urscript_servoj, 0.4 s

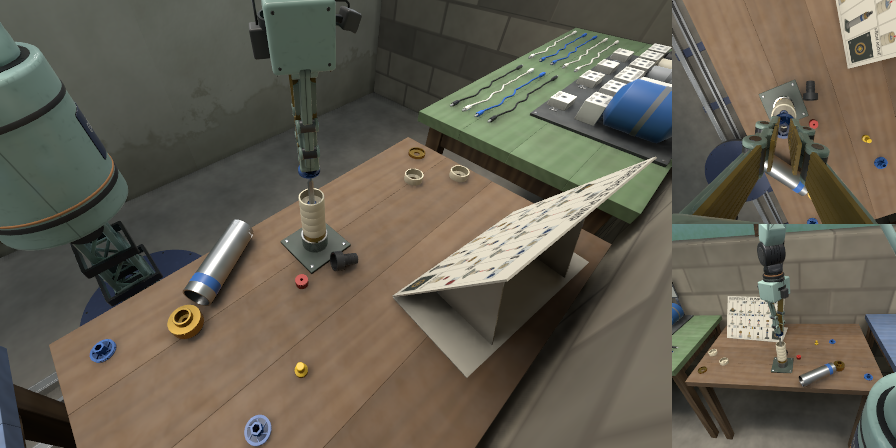R joints 54 38 123 0 19 -24, 406 -510 256, 0 0 -100, -50 -87 0, 15. Torso joints 253. Camera 137 -888 584, 44 50 -74, 75 -67 0
servoj([0.9357, 0.6654, 2.1420, -0.0001, 0.3324, -0.4158])
rq_move(233)
set_torso([0.253])

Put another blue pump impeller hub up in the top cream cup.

servoj([0.9355, 0.7148, 2.1441, -0.0026, 0.2822, -0.4125])
rq_move(255)
